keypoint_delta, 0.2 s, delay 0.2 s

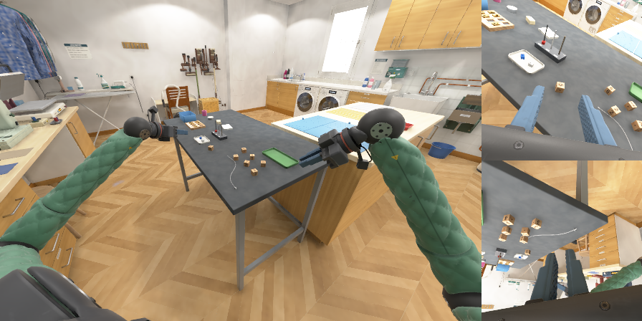R 209 280 450, -62 70 36, -28 24 -93, 12. L -290 290 737, 43 38 82, 90 -10 -42, 46. Camera 1348, 0 52 85, 100 0 0

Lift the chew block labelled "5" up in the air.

R458512547498513476513517474 L548537562492526493491524490
